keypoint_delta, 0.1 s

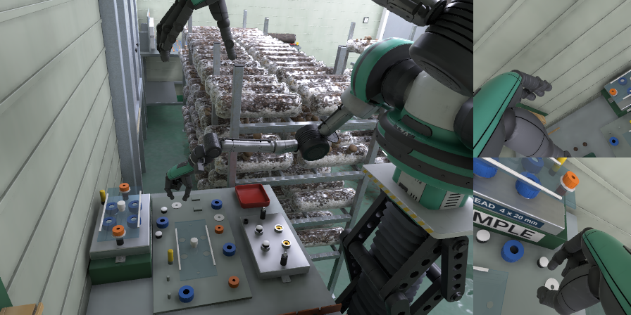R -153 632 852, 0 100 -1, -99 0 11, 15, tips 15 26 124, 15 68 126, 7 44 74, -10 40 66, -21 39 60. L -59 113 577, 0 100 0, 98 0 22, 96, tips 15 12 123, 21 -106 124, 4 -106 125, -13 -107 122, -28 -104 102. Base. Camera 720, 3 48 87, 100 -6 0

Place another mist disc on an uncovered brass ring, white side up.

R474515509493501495504501504t500500500i500500500m500499499r500500500l500500500 L500500500 B500500500
